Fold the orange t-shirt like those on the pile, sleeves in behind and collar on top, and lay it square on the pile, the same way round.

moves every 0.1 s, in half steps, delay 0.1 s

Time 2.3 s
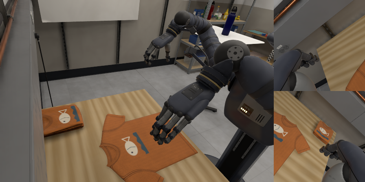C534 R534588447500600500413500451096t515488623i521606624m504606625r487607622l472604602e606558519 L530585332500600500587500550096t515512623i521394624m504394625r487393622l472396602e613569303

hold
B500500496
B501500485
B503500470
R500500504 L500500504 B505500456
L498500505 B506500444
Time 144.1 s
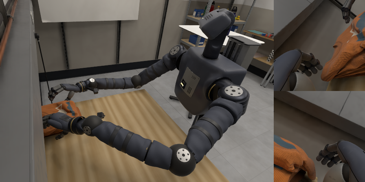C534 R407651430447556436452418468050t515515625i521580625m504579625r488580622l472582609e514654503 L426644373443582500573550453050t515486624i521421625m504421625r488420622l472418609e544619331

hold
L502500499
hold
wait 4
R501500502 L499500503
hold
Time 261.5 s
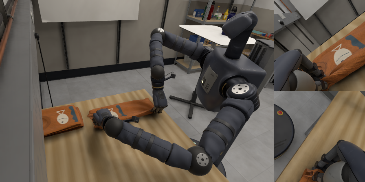C534 R543656436486596526544529415000t514537625i521550626m503550626r487547622l472549609e538576517 L474656401483593534542538417000t515463625i521448626m504449627r488453622l472451609e564630339

hold
R501500497497500499500t507544476i497477488m502487493r500502500l500502501 L501500497497500497500t506456474i497525487m501513492r499498500l500498500
R502500495495500498500t504521491i499496497m501503498r500509501l497510502 L502500495494500496500t502478489i499506496m500498497r499491500l497489502
R504500494495500498500t502489499i500520501m500524501r498525502l498526501 L504498494492500496500t500510499i500481501m501476501r499474501l498476502
R504498494495500498500t502475499i500527500m500527500r499532501l500528500 L504498494492500496500t500526500i500472499m501474501r499473501l501470500
R504498494495500498500t501469500i499525499m501521499r501523499 L504498492492500496500t500532501i499476499m502480499r501477499
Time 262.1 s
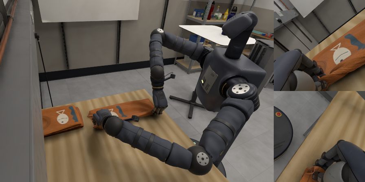C534 R543656435488596523544526414003t514539624i521555626m503558626r487558623l469561611e538578518 L474656400485594530543534416003t515460623i521443626m503441626r487442622l470439611e563628339

R504498492494500496500t500481500i499516499m501512499r502511498l501510498 L504498492492500495500t500519500i499485498m501488498r501488498
R504500492494500496500t500494500r501504498l502506499 L504498494492500495500t500505500i500495500m501494499r501494499l501495499
R504500494495500498500i500502500r500502499 L502498495492500496500t500499500m500497500
R504500494495500498500t500501500 L504498494492500496500t500499500
R504500492495500498500t500501500 L504498492492500496500i500501500
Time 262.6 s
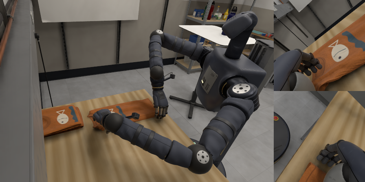C534 R544656433490598518545521413056t515511624i520582625m504581626r487582621l472584610e538580519 L475656398489597523544526414055t515488625i521418626m504418625r487418622l473416610e562626338

R504500492495500498500 L504498492492500496500
R504498494494500496500 L504500494492500496500
R504498494494500496500 L504500494492500496500
R504500494493502498500 L504498494492500495500
R504500492495502498500 L504498492492500495500
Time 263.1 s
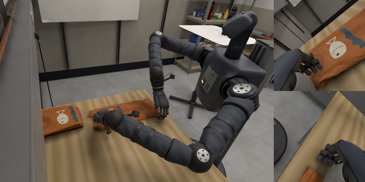C534 R545656431493599514545515412055t515512624i521581625m504582626r487582621l473584610e537582520 L477656396492598516545518412054t515488625i521419626m504418625r487418622l473416610e561624338

R504500494495500498500 L502498495492500496500
R504500492495498498500 L504500494492500496500
R502500495495500498500 L504498494492500496500
L502498495495500498500
R502498499497500499500
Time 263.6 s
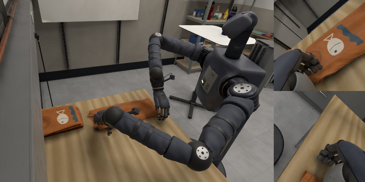C534 R546656429495600509545510411055t515512624i521581625m504582626r487582621l473584610e537585521 L478655393496600509545510411054t515488625i521419626m504418625r487418622l473416610e560621338

hold
hold
R498490501t500497500i500503500m500503500r500503500l500503500 L501490502t500504500i500497500m500497500r500496500l500497500
R496480501t500489500i500512500m500512500r500512500l500510498 L501480502500498500500t500512500i500488500m500488500r500488500l500490498
R495474504499508498500t500481500i500519500m500519500r500518500l500515495 L503472501502492499500t500520500i500480500m500481500r500484500l500485495
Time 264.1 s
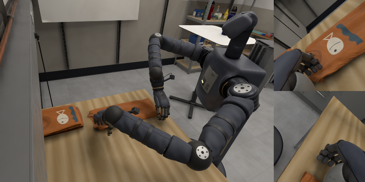C534 R546655429496600508545509411056t515511624i521582625m504582626r487583621l473585610e537585521 L478655393496600508545509411055t515488625i521418626m504418625r487417622l473415610e560621338

R494472507499516496500t500479499i500517500m500520500r500518500l500513495e508478516 L504472500504486499500t500520498i500482499m500479500r500483500l500485493e511482483
R490470508496520495500i500510499m500513499l499510495e510476520 L506470500506482498500t500513498i500489498l500491495e512484481
R488470507496522495500i500506499r500507500 L507470502506480498500i500496499r500492500l499494497
R482472509496522495500 L510472505506478498500i500497499
R476470511495524493500 L513472506506476498500
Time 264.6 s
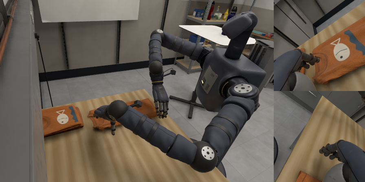C534 R544648430500600506533505406096t515488623i521604625m504606625r487605622l472602604e539580526 L479647393496599511556511418096t515512623i521397625m504394626r487396622l473399604e562618334

R473472514495526493500l500502499 L515472507507474497500
R470474516495526493500 L516474509507474497500
R465476515496526495500 L519476510507474497500
R461478517493526494500 L521478511507474497500
R458480518493526494500e512492527 L523480515507474497500
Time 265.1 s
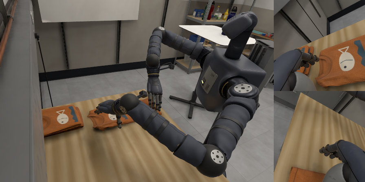C534 R537641433506600501510500401096t515488623i521604625m504606625r487607622l472604602e542578533 L483640396495599516574514434096t515512623i521394624m504393626r487394622l472395602e567616330

R454482519495528493500e511492524 L525484516507474497500
R451486518495528493500e510494520 L526486518507472497500
R449490519495530493500e510498520 L528490517507472497500
R449490519495530493500e511494517 L529492519507472497500
R448492520495530493500 L527494522509472497500
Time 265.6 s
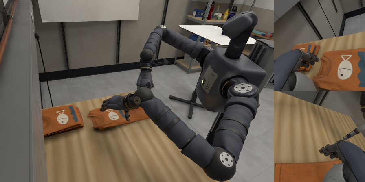C534 R525636438512599493484495401096t515488623i521604625m504606625r487607622l472605602e545576540 L489636400493597521588516456096t515512623i521394624m504393626r487394622l472395602e571614326

R449496517493528494500 L527496522509470495500
R448498515493528494500 L527498522507470495500
R450502514495530493500 L525502523507472497500
R451502512495530493500e503490501 L525502523507472497500
R456504508495528493500 L524502523507472497500
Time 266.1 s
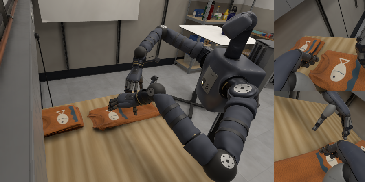C534 R511635442515598484458492410096t515488623i521604625m504606625r487607622l472605602e547577543 L497635406489596526597516482096t515512623i521394624m504393626r487394622l472395602e572615326

R460504506494528496500 L522504524507472497500
R462508506494528496500 L519508523509472495500
R465506504495528493500 L517508522507474497500
R472508500495526493500 L514508520507474497500
R475508496496526495500 L513508519507476497500
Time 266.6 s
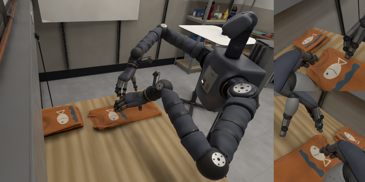C534 R500637444516596475435491424096t515488623i521604625m504606625r487607622l472605602e547574541 L502636412485594529599513509096t515512623i521394624m504393626r487394622l472395602e568619330

R479508495496524495500e500470477 L511510517505476496500
R483508494496524495500 L509510518505476496500
R486508492496524495500 L506508517506478498500e477508525
R491508493496522495500e501470474 L503508514506480498500
R495508491496520495500e499482479 L502506512506480498500
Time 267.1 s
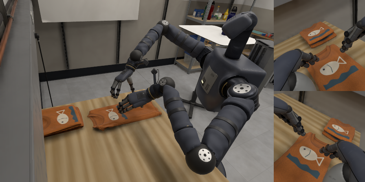C534 R495639442514594468419492441096t515488623i521604625m504606625r487607622l472605602e547567535 L504639417480593531595509531096t515512623i521394624m504393626r487394622l472395602e562622336

R495508491496518495500e499486481 L502508512506482498500
R496504495497512497500e500490487 L500504506502488499500
R499500498 L501502502
L500498500500500500500
hold
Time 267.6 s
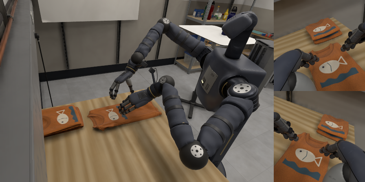C534 R493640440513592463412493452096t515488623i521604625m504606625r487607622l472605602e546564532 L505640419477592531590507543096t515512623i521394624m504393626r487394622l472395602e559624341

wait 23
Lt500501500i500498500
Lt500506497i500492496m500496497r500498499
Lt498514493i500482490m500488493r500491495l500496497
Lt501520487i500479485m500484489r500487492l499488491
Lt501517487i500482487m500485489r500480485l499485488
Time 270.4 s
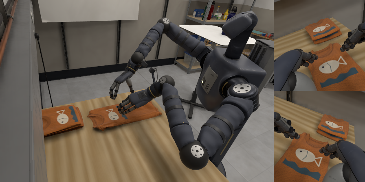C534 R494640440513592463412493452096t515488623i521604625m504606625r487607622l472605602e546564532 L505640419478592532590507543096t514522618i521384620m504386621r487388619l472394601e559624341

Li500489490m500489491l498484485
Lt499504495i500496495m500492493r500490491
Lt497501498l499494493
Lt500501499
Rt500499500i500503499
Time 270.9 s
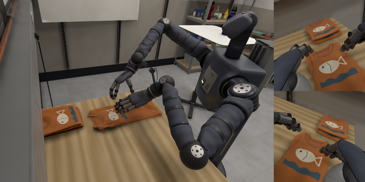C534 R494640440513592463412493452096t515488623i521604625m504606625r487607622l472605602e546564532 L505640419478592532590507543096t514536607i521370607m504370608r487370604l470376584e559624341

Rt500494498i500510496m500505498r500502499
Rt499486493i500513493m500513493r500509495l500504497
Rt500481487i500519487m500519487r500517489l499512491
Rt501483486i500517487m500518486r501518487l499515488
Rt502490490i500512489r501511491l498516485
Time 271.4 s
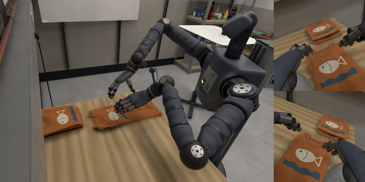C534 R494640440513592463412493452096t515470613i521621616m504622615r487619614l471611597e546564532 L505640419478592532590507543096t515536606i521370607m504370608r487370604l469375584e559624341

Rt499496495m500506495r500508493
Rt499498498i500502497l499506493
hold
R500504500 L500504500
R502512499e496510501 L500514500
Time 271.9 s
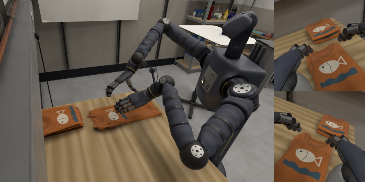C534 R494640440513592463412493452096t515464606i521630607m504630608r487630605l469625584e546564532 L505640419478592532590507543096t515536606i521370607m504370608r487370604l469375584e559624341

R502522499e493522503 L500522500
R501526497e490530508 L500526500
R500530500e489538511 L500530500
R500532500e490536508 L500534500502500499500
R500536500 L501536502
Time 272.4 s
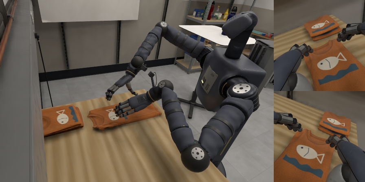C534 R494647440513592463412493452096t515463606i521630607m504630608r487630605l469625584e544570533 L505647419478592532590507543096t515536606i521370607m504370608r487370604l469375584e561627340

R501534497500502500500 L500534500
R502536499 L500536500
R502536499 L500536500
R502534499499500498500 L501534502
R502530499 L501530502500502500500
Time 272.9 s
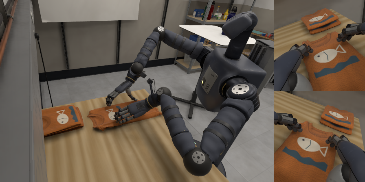C534 R494656440513592463412493453096t515463606i521630607m504630608r487630605l469625584e542577533 L504656419478592532590506543096t515536606i521370607m504370608r487370604l469375584e564631339

R502526499 L500528500
R500524500 L502524499502500499500
R500516500 L502516499
R500508500 L500506500
hold
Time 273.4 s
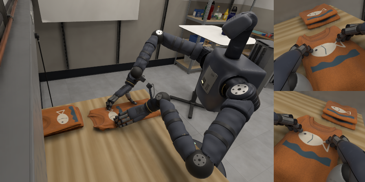C534 R494662439514592463412494453096t515463606i521630607m504630608r487631605l469625584e541583533 L505662419478592533590506542096t515537606i521370607m504370608r487369604l469375584e566634339

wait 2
Rt500501500
Rt500505506i500495505m500495505r500495504l501496505 Lt500495505i500505505m500505505r500505505l501504505
hold
R500500500t500504504i500495504m500495504r500495504 Li500505504m500505504
R500502500t499505504i500497502m500498501r500495504l501497503 Lt500496503i500503502m500502501r500506505l501504504
Rt499515508i500490505m500494502r500493506l501495505 Lt500484508i500510505m500506502r500506505l501505505
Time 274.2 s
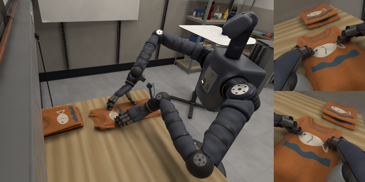C534 R494662440514592463412494453096t516466609i521625612m504625613r488626608l470621588e541582532 L505662419479592533590506542096t516534610i521376612m504374612r487374609l470379588e566634339

Rt500528513i500483507m500491503 Lt500471513i499517507m500510503l501504504
Rt500530513i500484507m500490504r500494505l501497503 Lt500471513i499516507r500504503
R498508501t499521509i500492503m500495502r499495503l501498502 L497506499t499480508i500509503m500505502r500503502l500502502
Rt498511505i500499501r499496502l500498502 L495510498t498489505i500502501r500503502
Rt497502501i500504500m500501501r500495503l500497503 Lt497498501i500497500m500500502r500503502l500503502
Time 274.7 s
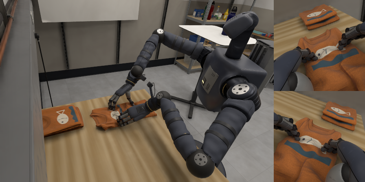C534 R495660440514592463412495453096t520486620i521607619m504615616r488620614l472615594e541581532 L505660419479592534591505542096t519512621i520393620m504383615r488381614l471384594e566634339

R496512500t495498499r500494504l500496503 Lt496503499i500495500r500504503l500504503
Rt495498498i500503500m500500502r499493504l500495504 Lt495503498m500500503r500505503l500504503
Rm500498503r499492504l500496503 Lt495502499m500501503r500506503l500504503
Rt495499499r499492504l500497502 Lt495502499r499506503l500504503
Rt496499500i500500501l500497502 Lt495502499i500500501m500502501r499507503
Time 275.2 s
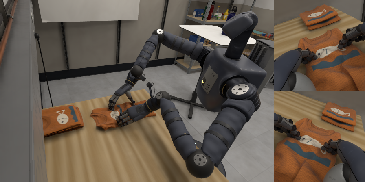C534 R494660439513592463412493453096t520481618i521612619m504615619r488617616l472609599e541581532 L505660419478592533590506543096t520518619i520388620m504384619r488384617l472390598e566634339

Rt496499500r499492504 Lt495502499m500501501r499506503l500502502
Rt496499500 Lr499506503
Rm500499501r499492504l500499501 Lt496501500m500501501r499506503l500502501
hold
Rl500499501 L501512502r499506503
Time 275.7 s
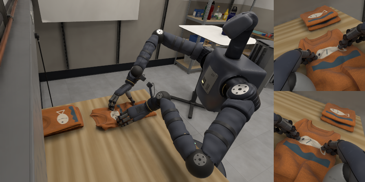C534 R494660439512592463412493453096t519479618i521612620m504614621r488616618l472607601e541582533 L504660419477592533590507543096t519521618i520388621m504385620r488385618l472394601e566634339

hold
Lm500501501r499507503l500500501
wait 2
Li501501501
Rt497500500
Lm500501501
Lt497499500m500502501l500501501
Li500501500r499507503
hold
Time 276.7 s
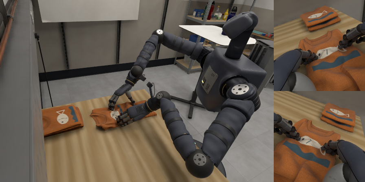C534 R494660439512592463412492453096t519479618i521612620m504614621r488616618l472606601e541582533 L504660419477592533590507543096t518521618i521389621m504386621r488386619l472395602e566634339

hold
Lr499507502
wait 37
R503514503 L502512499
R502512506 L503510497
R500510506 L504508494
R498508507 Le504492492
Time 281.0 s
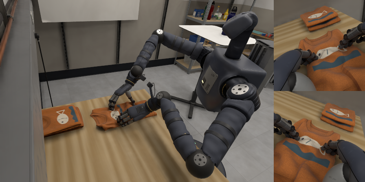C534 R494660440512592463412493453096t518479618i521612620m504614621r489615618l472606601e541582533 L505660419477592533590507542096t518521618i521390621m505386621r489388620l472396602e566633339

R498508507t497500500 L502506495499500498500
R498506507 L502504495
hold
L501506497
Rr498495502
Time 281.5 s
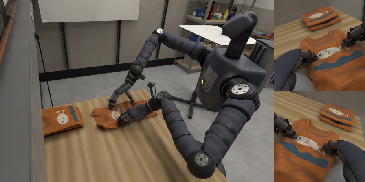C534 R493660441513592463412493453096t517479618i521612620m504613621r489613619l472606601e542581534 L505660418478592532590507542096t517520618i521390621m505387622r489390620l472396602e566632338

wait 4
R498508501 L497506497
R495508498 L494506496
R492506496e497512497 L491504493
R490508495e498514501 L488504492
R490508495e496512495 L486506492
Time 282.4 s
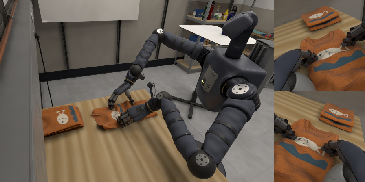C534 R492659440512592463412493453096t516478618i521612620m504613621r489610620l472606601e541581533 L505660417478592532590507542096t516520618i521390621m504388622r489392621l472396602e567632337

R490508495e497502493 L486506492
R490508495 L488504492
R489508493 L488504492
R490508495 L489504493
R492508496 L490504495
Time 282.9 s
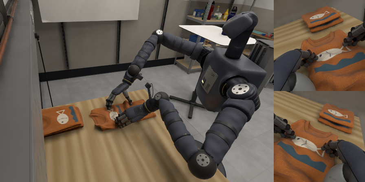C534 R489659439512592463412493453096t516478618i521612620m504613621r489609621l472606601e540582531 L502660415478592532590507542096t516520618i521390621m504388622r489393621l472396602e567631337

hold
R499508498 L497504497
hold
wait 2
R500506500t499504501i500498501m500499500 L497504499500500500500t499496502i500502501m500501500
R500504500499500498500t499517505i500491503m500495501 L497502499t499482505i499509503m500505501
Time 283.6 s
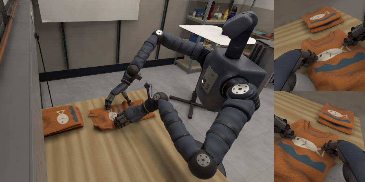C534 R488659439512592463412493453096t516479618i521612620m504613621r489609621l472606601e540582531 L501659415478592532590507542096t516520618i521390621m504388622r488393621l472396602e567631337

Rt500533507i500483505m500490502 L499500498t500466506i499517505m500509502
R500502500t501544504i500477505m500487503l500499501 L499500498t501454502i499524504m500513502r499501500
R500502500502500499500t501542501i500478505m500485504r499496501l500497502 L499500496t500461500i500521504m500513503r500505500l500503502
R498504501t499525501i500484504m500487503r499490501l500493504 Lt500473497i500517500m500520501r500510500l501507504
Rt499512498i500485498m500483500r499483500l501488506 Lt499493499i500513497m500517500r500516500l501513506
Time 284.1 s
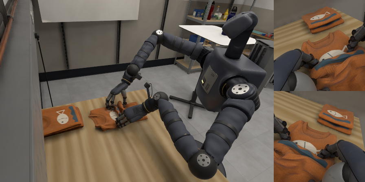C534 R488659439512592463412493453050t517526624i521585628m504597625r488607621l472604603e540582531 L501659415478592533590507542048t517472623i520416628m505403625r488397621l472398603e567631336

Rt499496500i500493497m500488499r499479500l501484506 L500500500499500503500t499506501i500507497r500521500l501518505
R503504501500500500500t499493499i500495496m500488499r500480500l501484504 Lt499506501i500508498m499513500r500523500l500522503
Rt499499499i500491498m500484500r500478500l500481501 Lt499506501i500504500r500518500l500518500
Rt499500499i500492499m500487500r500478500l500481500 Lt499504500r500512500
R503504501499500498500t499499500i500496500 Lt499503500i501502500m500504500r500508500l500506500
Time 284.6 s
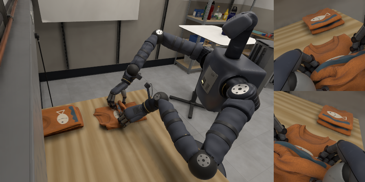C534 R488658439511592463412492453030t516527623i521570625m504574625r488579621l473577610e540582531 L501659414477592532590508542032t516475624i520429625m504425625r488426622l473426609e567631336

R503506501r499489500 L502502499r500506500l500504500
Rt500498500l500497500 Lt500502500i500501500
Rt500498500 L500502500r500503500l500502500
Rr500497500
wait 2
R503510503499502503500t499495501i501505501m500505501r499503501l499505500 L503504501499500503500t499505501i500495501m500496501r499496501l499496500
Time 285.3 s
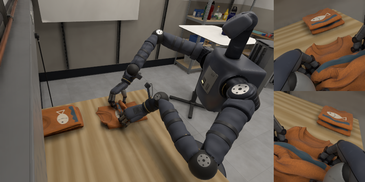C534 R488658439511592462412491452030t516523624i521568625m504570625r488566621l472566609e541582531 L501658414477592532590508542034t516478624i521430625m504428625r488432622l472432609e567631336

R508512504496502506500t499475501i501526500m500524501r499519502l497525498 L505506502496500508500t499524501i501475499m500476500r499481501l499483499
R508510504t498458495i500542494m500543494r499547494l498539491e501510508 L506506504t498541495i500461495m500462496r500458496l498460490
R505510502499500498500t500455488i500541490m500542490r500550490l500542483 L503506503500500500500t500545488i500461490m500457489r500452489l499457482
R504512500t498463484i500529489m500526491r501541485l502523487 L501510502501500497500t498537484i500471489m500472490r501465488l499472485
R504508500501500497500t495476484m500513494r501516492l502511492 L501506502501500497500t495523484r500484492l502489492
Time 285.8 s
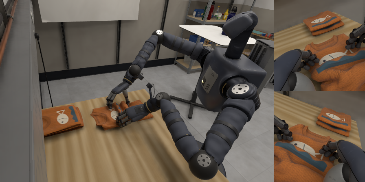C534 R489659440509592461412488453096t517486621i521608621m504609621r487608618l470605601e541583533 L502659415474591531590512542096t517514621i521393621m504391621r487393619l470394601e567631336

R505500502501500497500t496487488r500505498l501505495 L504500505t496513488m500496498r500495497l501495496
Rt499496496l499506494 L503496503499500498500t499501499
R503500501501500497500t502506504i499496502m500499501r500493505l500499501 L503498503501500497500t502492506i500504502m500502501r500506504l500503503
R504502500t502518512i499490505m500495502r500492505 L503500501t502480513i499511505m500506502
R504500500501500497500t502531516i499483507m500490503r500494504 L505502502501500497500t501499501i500499500m500499500r500498499l500499499
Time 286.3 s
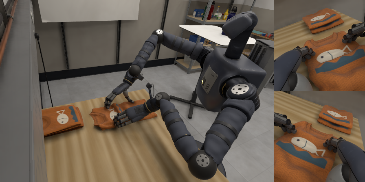C534 R490660440511592462412491453096t514464607i521621614m504622615r488622612l472616594e541581532 L502659415476592531590509542096t514533609i521379614m504378615r487378612l471382592e567631337

Rt502534514i500482506m500490503l500499501e499508503 Lt501499501i500499500m500500501r500498499l500499499
R503500501t501522507i500490503m500494502r500498502l500498502 Lt501491504i500505502m500503501r500503503l501503503
Rt500507502i500499501m500499502r500497502l500497502 Lt501482508i500511504m500507502
Rt498499500i500497504m500493506r500490506l500491506 Lt500489505i500507503m500505502r500505503l500504503
Ri500498504r500488505l500490507 Lt500499501i500501501r500504502l500503502
